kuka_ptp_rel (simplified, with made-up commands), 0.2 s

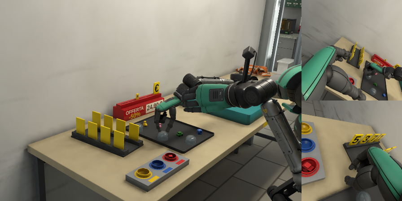R joints 74 61 -62 105 63 -62 40, 588 -221 946, 4 16 -99, 99 10 6, 8, tips 15 31 124, 15 63 126, 7 44 74, -10 40 66, -22 39 60. L joints 60 36 -13 110 83 -77 65, 512 88 1190, -13 -89 -43, -99 11 5, 96, tips 15 12 123, 21 -106 124, 4 -106 125, -13 -107 122, -28 -104 102. Torso joints 221. Base. Camera 748 994 1480, -8 -94 -32, -100 7 5

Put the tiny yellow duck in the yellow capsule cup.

R: PTP_REL {A1 2.66, A2 1.43, A3 -2.77, A4 -1.29, A5 -1.80, A6 -0.60, A7 -6.57}
R: GRIP(7.8)
